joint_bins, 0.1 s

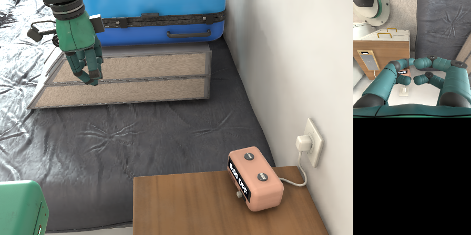R joints -78 38 98 -11 42 -6, 196 501 287, 14 2 -99, -4 100 1, 0, tips 0 0 147, 18 11 108, -18 11 108, -18 -11 108. Torso joints 775. Camera 320 -195 715, 6 79 -61, 100 -8 -1

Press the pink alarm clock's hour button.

133 130 132 113 120 135 0 128 128 128 128 128 128 128 128 128 128 128 128 128
